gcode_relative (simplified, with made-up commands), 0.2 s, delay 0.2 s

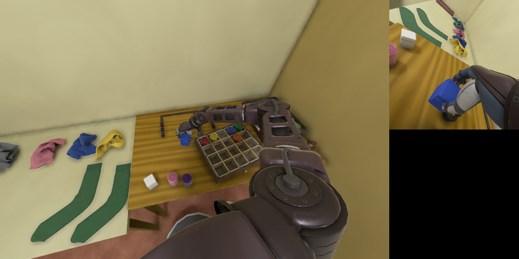R 500 -212 961, 0 1 -100, 66 75 1, 44, tips 13 10 105, 20 68 105, 6 67 106, -8 35 47, -18 35 43. Base. Camera 116 -43 1547, 53 -32 -78, -52 -85 0

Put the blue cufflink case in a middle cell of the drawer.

G91 G1 X-29.8 Y-43.2 Z-1.4 A0.1 B-0.1 C6.5 S29.0
